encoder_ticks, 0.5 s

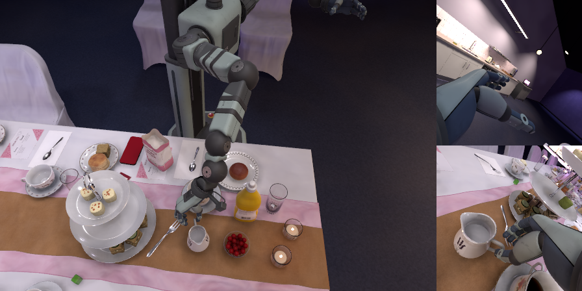R joints 107 16 -71 77 -32 -31 123, 367 -676 69, 23 -14 -96, -76 -65 -9, 25, tips 13 21 105, 18 58 105, 3 58 105, -10 58 102. L joints 144 60 42 125 -15 21 12, 519 100 416, 27 -96 6, -94 -28 -18, 81, tips 13 10 103, 18 -89 104, 3 -89 105, -11 -90 102. Torso joints 593. Camera 586 -920 867, -29 53 -80, 87 49 1
3265,2236,1246,2929,1679,1699,3453,25,13,21,105,18,58,105,3,58,105,-10,58,102,3683,2732,2529,3472,1878,2290,2185,81,13,10,103,18,-89,104,3,-89,105,-11,-90,102,593

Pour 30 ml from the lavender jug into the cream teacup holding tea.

3204,2174,1196,3066,1709,1949,3365,24,12,21,105,18,58,105,3,58,105,-10,58,102,3683,2732,2529,3472,1878,2289,2185,81,13,10,103,18,-89,104,3,-89,105,-11,-90,102,593
